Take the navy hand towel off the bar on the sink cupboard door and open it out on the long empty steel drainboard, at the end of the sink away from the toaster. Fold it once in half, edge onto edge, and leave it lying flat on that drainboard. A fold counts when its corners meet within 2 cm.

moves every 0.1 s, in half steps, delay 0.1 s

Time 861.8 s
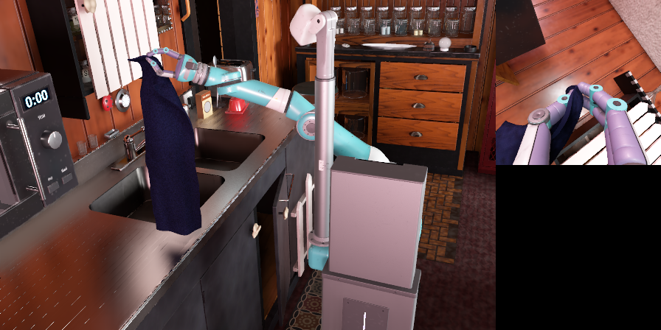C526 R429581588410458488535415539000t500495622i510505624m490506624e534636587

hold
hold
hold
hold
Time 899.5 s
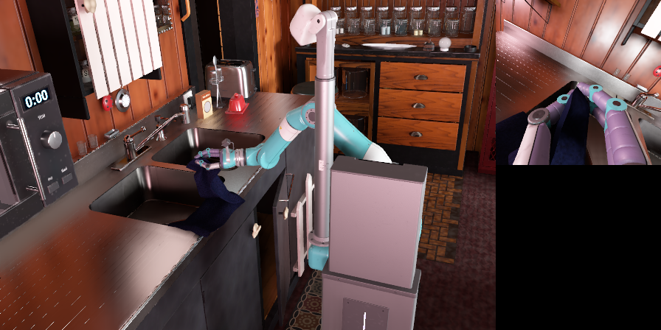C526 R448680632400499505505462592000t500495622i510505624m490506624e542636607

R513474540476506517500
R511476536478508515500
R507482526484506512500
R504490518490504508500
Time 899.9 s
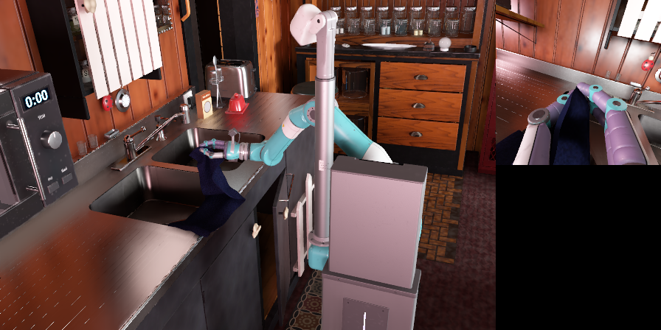C526 R452673640401488510513479597000t500495622i510505624m490506624e543636609

R500496512494502504500
hold
hold
hold
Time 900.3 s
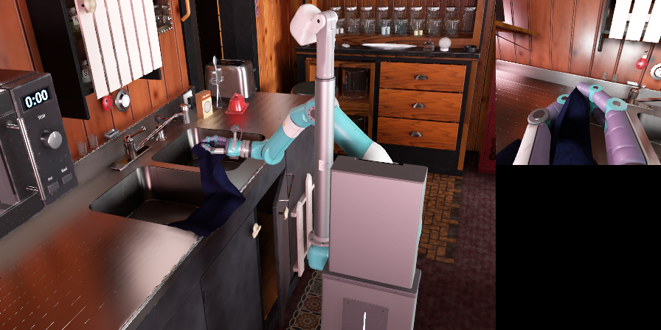C526 R452672641402486512514483598000t500495622i510505624m490506624e544636610

hold
hold
hold
hold
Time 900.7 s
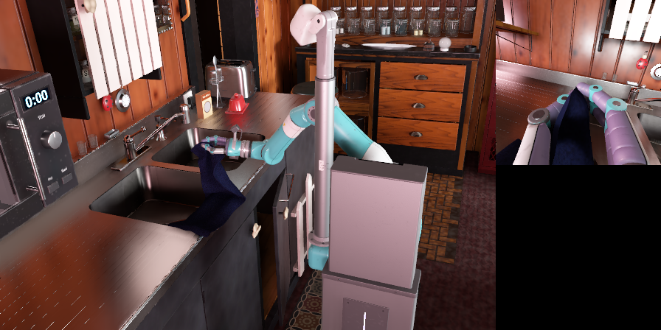C526 R452672641402486512514483597000t500495622i510505624m490506624e543636610

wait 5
R496508500
R494516494500500502500
R494524488498498506500
R494532484498498508500
R492538482498498510500
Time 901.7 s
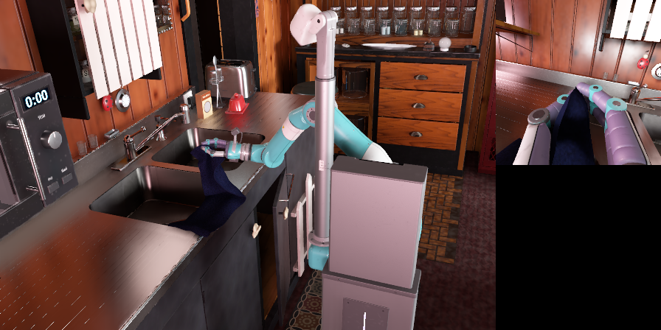C526 R452675639402484511514484598000t500495622i510505624m490506624e541638610

R493540480498498510500
R493540478498498508500
R493540478500498506500
R491540476500498504500
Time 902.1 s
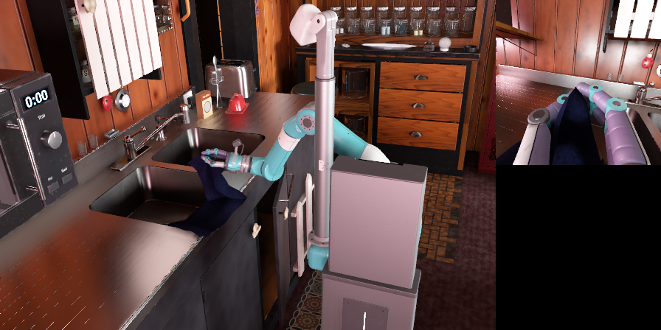C526 R452683634403478510514486598000t500495622i510505624m490506624e536645610

R489540476500498502500
R487538476
R487538476500498500500
R489534478
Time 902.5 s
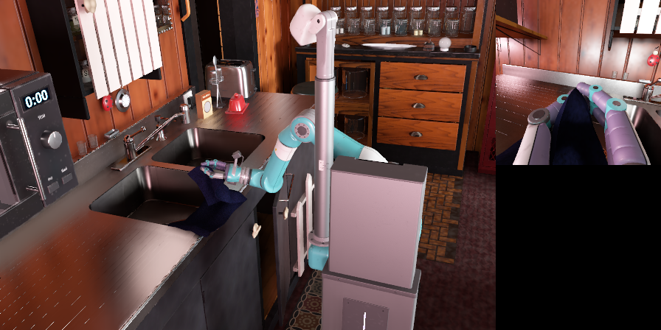C526 R450690629403476509513486598000t500495622i510505624m490506624e531650609

R489532478500498500500
R490526484
R492520490
hold
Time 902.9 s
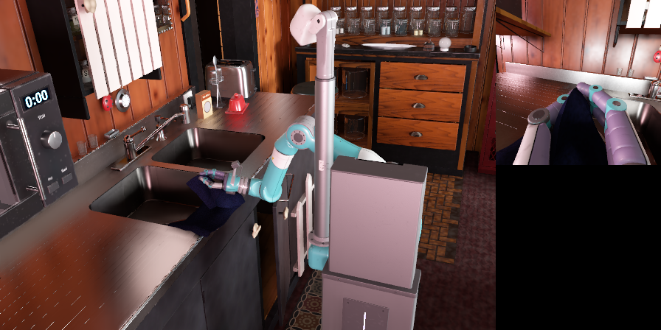C526 R449696624403476508512486598000t500495622i510505624m490506624e529654607

hold
hold
hold
R494504496
R496506488504500496500
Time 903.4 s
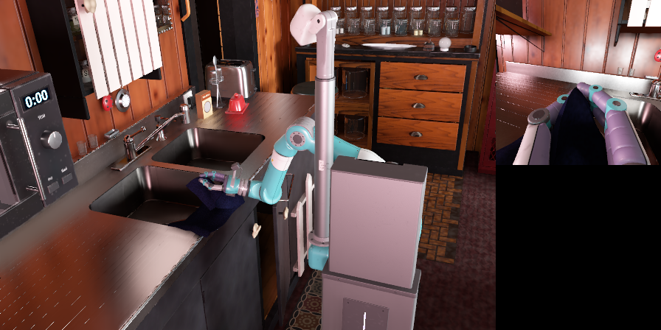C526 R449697624403476508512486598000t500495622i510505624m490506624e528654607

R497510478506500494500
R499512470508500492500
R499512464510500490500
R499514462512500490500
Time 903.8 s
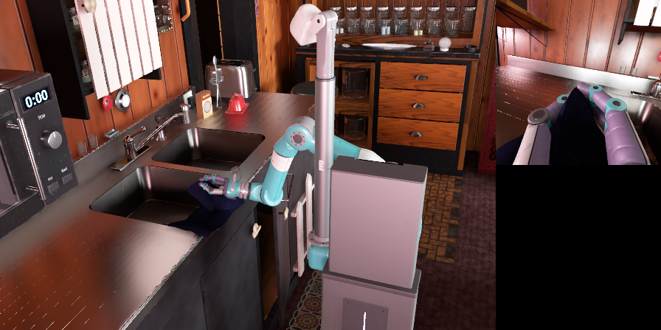C526 R450698617402481507511480597000t500495622i510505624m490506624e528651604

R501518464510500490500
R501522468510500490500
R503524470508498490500
R505526472508498490500
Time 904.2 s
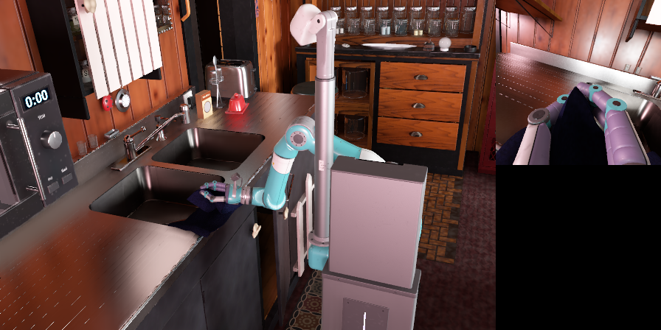C526 R451702610401487506509472595000t500495622i510505624m490506624e527650600

R505526476508498490500
R503524478506500492500
R502520484504500494500
R500514490504500496500
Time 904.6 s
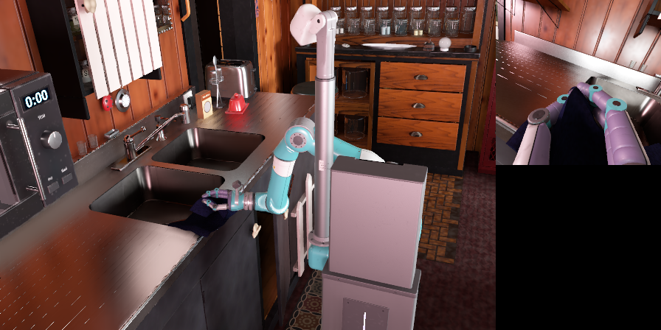C526 R453707605400492505507467594000t500495622i510505624m490506624e526650597

R498508496
hold
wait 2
R494504502494500500500
R494506502490498502500
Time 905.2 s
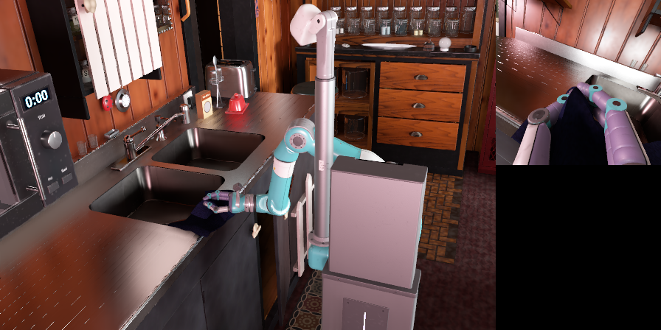C526 R453707604400493505507466594000t500495622i510505624m490506624e526650597

R494506502482498504500
R496508504476500505500
R496508504472500505500
R494508504470500507500
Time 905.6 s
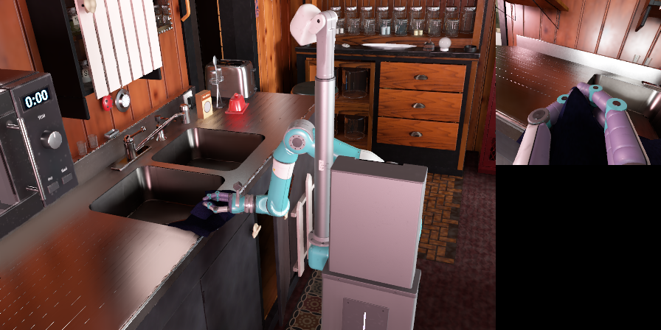C526 R453708605401491506507480598000t500495622i510505624m490506624e525652597

R494508504470498507500
R494510504470498505500
R492510504472500505500
R490512504474500505500
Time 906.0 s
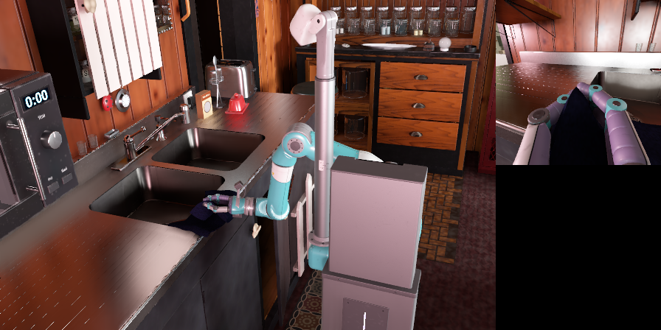C526 R452709605401488507507502600000t500495622i510505624m490506624e524655597

R488518502478500501500
R484520502484498500500
R482520500488498498500
R482520500490500498500
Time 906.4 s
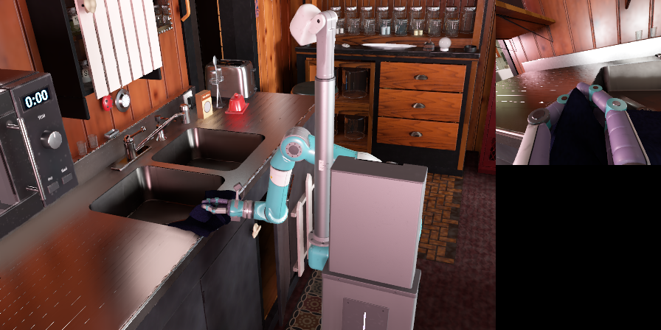C526 R451712605401488508506517598000t500495622i510505624m490506624e523658597

R484516500494500498500
R488512500
R492508502498500498500
hold
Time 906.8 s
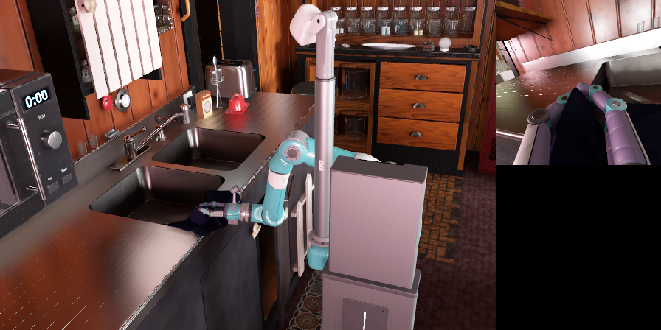C526 R449715605401489508506520598000t500495622i510505624m490506624e522660596

hold
hold
R492502502502500500500
R490498504504500502500
R486496506506502504500
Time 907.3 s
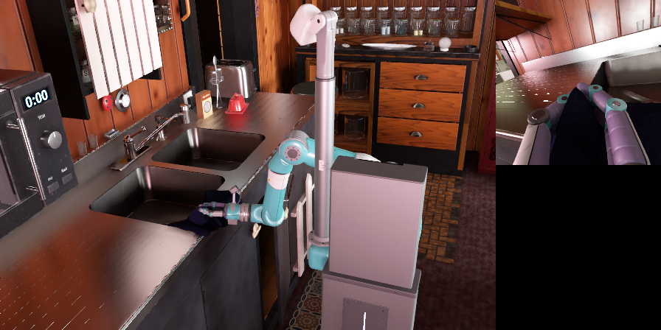C526 R448715605401489509506520598000t500495622i510505624m490506624e522660596

R482494510506502506500
R478492509508502506500
R476494511508502504500
R474498511508502502500
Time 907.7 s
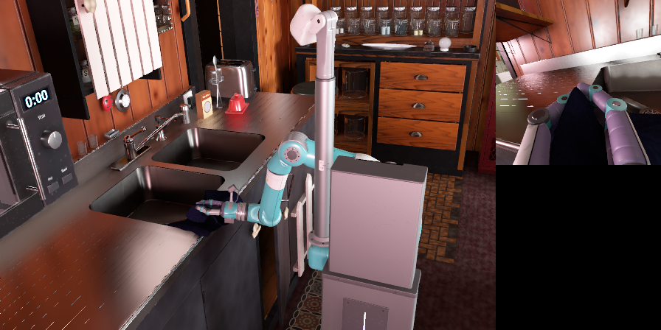C526 R445712607402485510507515599000t500495622i510505624m490506624e521662597

R472502511506502500500
R472506509506502498500
R472508509506500498500
R472510507504500496500
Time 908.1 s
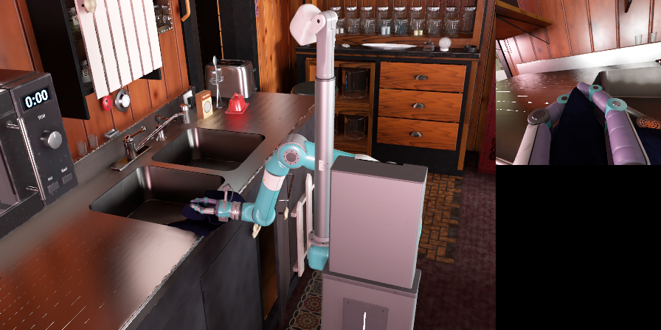C526 R440712609402485510509510599000t500495622i510505624m490506624e521664597

R474510507504502496500
R480508505
R486504506502500498500
R490504504
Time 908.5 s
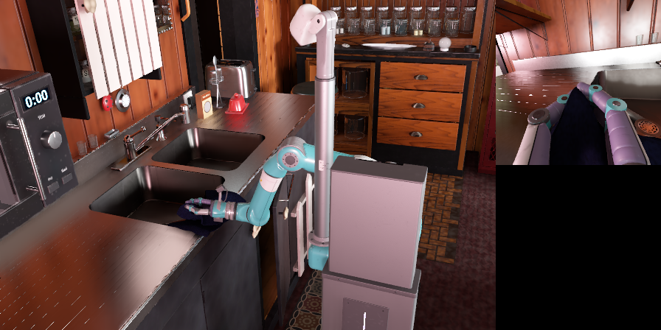C526 R436714610402486510509508599000t500495622i510505624m490506624e520666597

hold
hold
hold
R492504504500500498500
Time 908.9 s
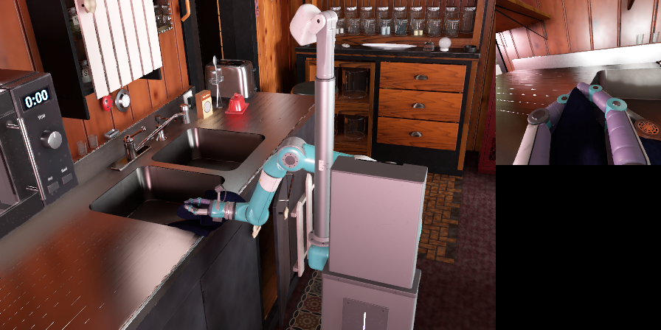C526 R436714610401487510509507599000t500495622i510505624m490506624e520666597

R490506506500500496500
R486506510500500494500
R482508512498500492500
R478510511498500488500
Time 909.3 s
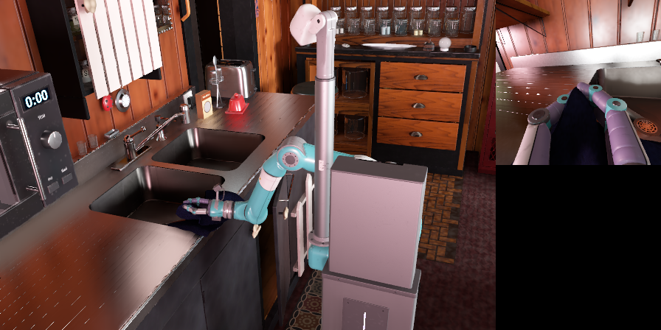C526 R434714611401491510509507599000t500495622i510505624m490506624e520665598

R478510509500498486500
R482514506502498484500
R488516500502498482500
R490520496505496480500
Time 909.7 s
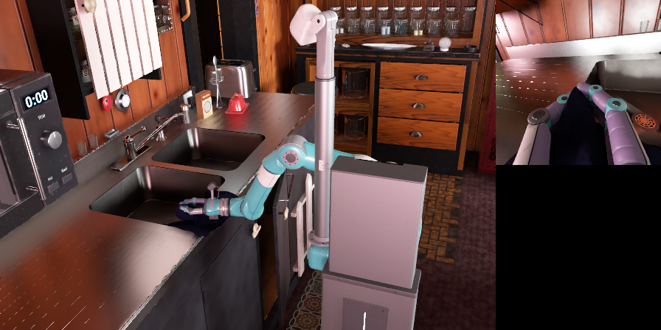C526 R431716612400501509509505599000t500495622i510505624m490506624e521664598

R492520494505496480500
R494520492507496480500
R494520488509494480500
R496518486510492482500
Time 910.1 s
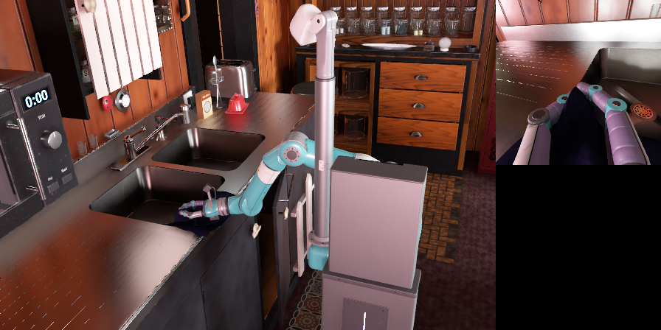C526 R431720610401515506506499600000t500495622i510505624m490506624e522661597

R498514484512492484500
R500512484512492484500
R500512484512492486500
R498510488510494490500
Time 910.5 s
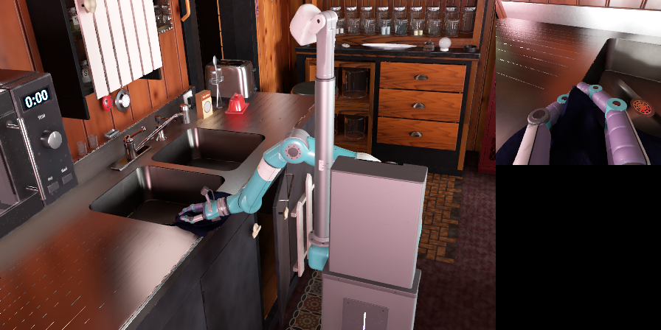C526 R432722606403525502500490599000t500495622i510505624m490506624e522658596

R496508494506496494500
R496506498502498496500
hold
hold
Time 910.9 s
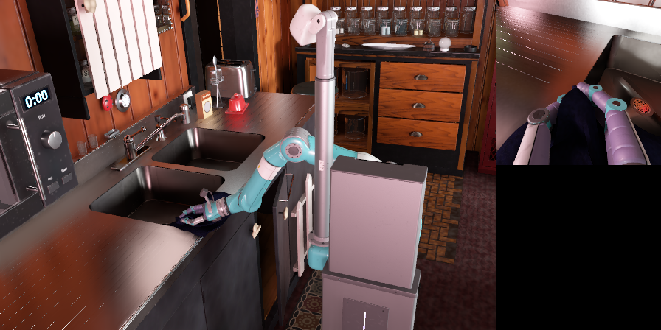C526 R432723605404528501498487599000t500495622i510505624m490506624e523657596

hold
hold
hold
R494506502
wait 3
R498494504500502504500
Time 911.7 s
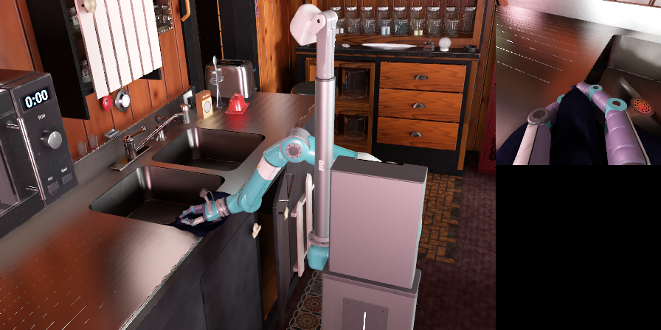C526 R432723605404528502498487599000t500495622i510505624m490506624e523658596

R500482510500504508500
R504464516502506514500
R507452522502510518500
R511442528501512522500
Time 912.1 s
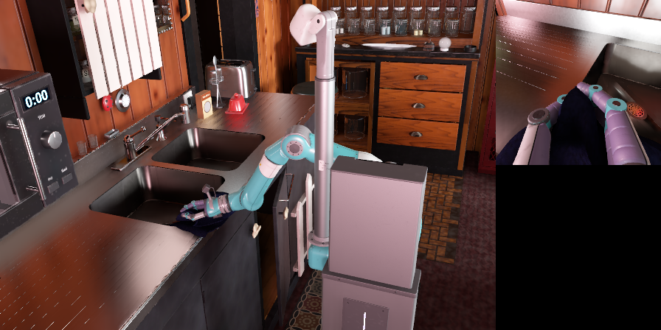C526 R434716608402519506503486599000t500495622i510505624m490506624e524654596

R515436538501514524500
R519434549499516522500
R523432557499520522500
R522432561499520522500
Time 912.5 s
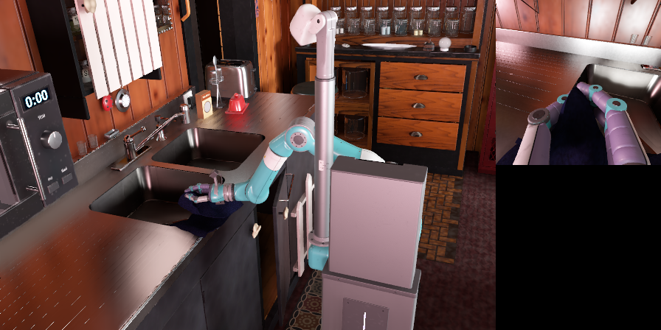C526 R439701618402503518517488598000t500495622i510505624m490506624e528648597

R524432563499520520500
R524434567499520520500
R524436569498518518500
R524440571498518516500
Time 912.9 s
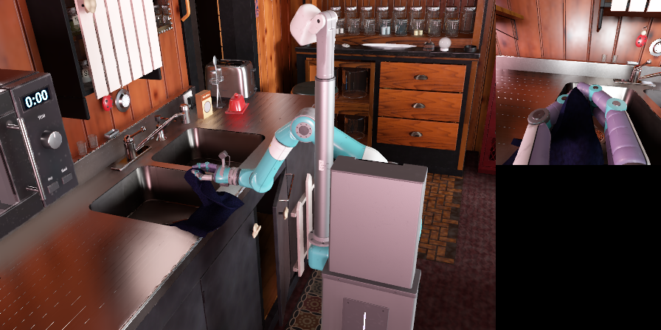C526 R445686631405490531532492594000t500495622i510505624m490506624e533642600

R524442575498518516500
R524446577498516516500
R524448577498516514500
R526458577500514512500
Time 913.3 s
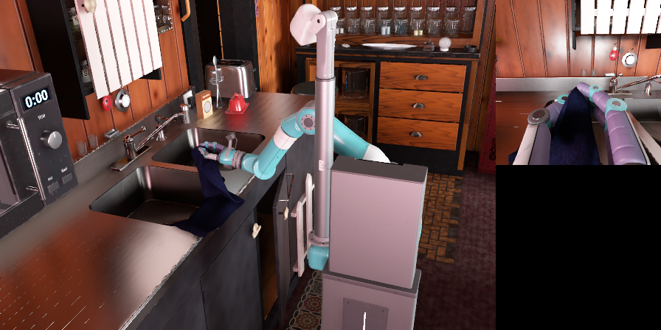C526 R451674647411480542543498590000t500495622i510505624m490506624e538638604

R524468577500514510500
R522478575500512506500
R518486569502510504500
R515492552502506502500
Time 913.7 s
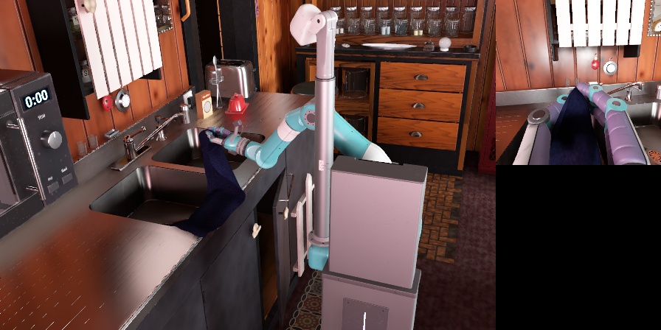C526 R457668662416476549551500586000t500495622i510505624m490506624e541638610

R509496536502504502500
R501500520
hold
R496504502500502500500
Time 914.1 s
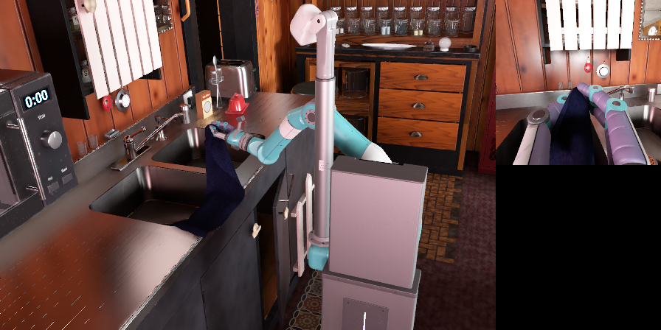C526 R458667667418474550552500585000t500495622i510505624m490506624e542639612

R496502502
hold
hold
hold
